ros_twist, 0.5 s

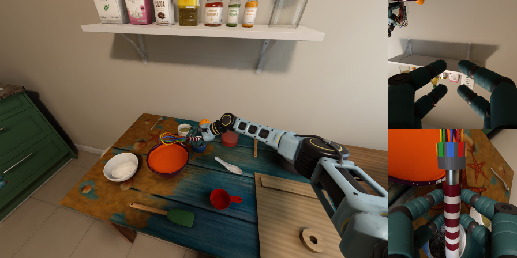R 652 -127 880, 38 67 -64, 84 4 54, 17, tips 19 -16 131, 19 17 131, -19 16 131, -19 -17 131. L 473 479 1023, 71 -70 0, 70 71 0, 13, tips 19 14 131, 19 -15 131, -19 -14 131, -19 15 131. Base. Camera 137 -18 1390, 74 -17 -65, -22 -97 0

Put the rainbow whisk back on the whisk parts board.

right_twist: {linear: {x: -0.053, y: -0.050, z: 0.019}, angular: {x: -0.08, y: -0.06, z: -0.21}}
right_gripper: {position: 0.002}
right_thumb: {thumb_x: 0.000, thumb_y: 0.000, thumb_z: 0.000}
right_index: {index_x: 0.000, index_y: 0.000, index_z: 0.000}
right_middle: {middle_x: 0.000, middle_y: 0.000, middle_z: 0.000}
right_ring: {ring_x: 0.000, ring_y: 0.000, ring_z: 0.000}
left_twist: {linear: {x: 0.000, y: 0.001, z: 0.000}, angular: {x: 0.00, y: 0.00, z: 0.00}}
left_gripper: {position: 0.013}
left_thumb: {thumb_x: 0.000, thumb_y: 0.000, thumb_z: 0.000}
left_index: {index_x: 0.000, index_y: 0.000, index_z: 0.000}
left_middle: {middle_x: 0.000, middle_y: 0.000, middle_z: 0.000}
left_ring: {ring_x: 0.000, ring_y: 0.000, ring_z: 0.000}
cmd_vel: {linear: {x: 0.000, y: 0.000}, angular: {z: 0.000}}
